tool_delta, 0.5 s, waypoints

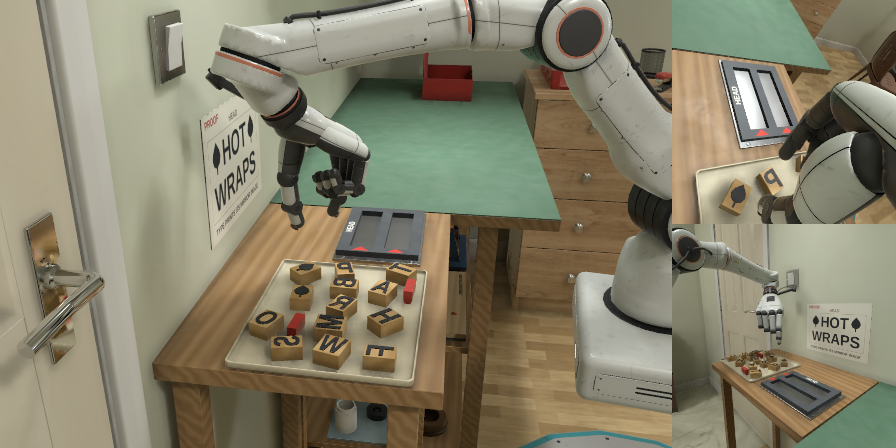R -33 390 961, -6 100 7, 77 0 64, 29, tips 22 31 177, 21 102 178, 9 62 106, -14 57 94, -30 56 85. Base. Camera 1320, 0 39 92, 100 1 0

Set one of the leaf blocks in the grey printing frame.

R512490586499499504501t500500500i500500500m500500500r500500500l500500500
